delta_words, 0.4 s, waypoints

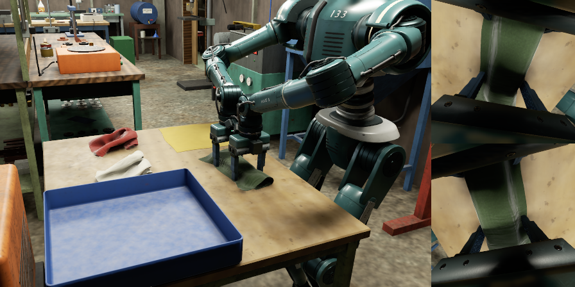R 48 505 1129, 0 100 1, -87 0 -49, 76. L 102 505 1034, -1 100 -1, 88 1 47, 76. Base. Camera 518, 1 37 93, 100 -2 0

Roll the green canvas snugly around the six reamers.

R left 7 down 2 near 4 tipaway 0 open 1 L left 7 down 3 near 4 tipaway 0 open 1 B500500500
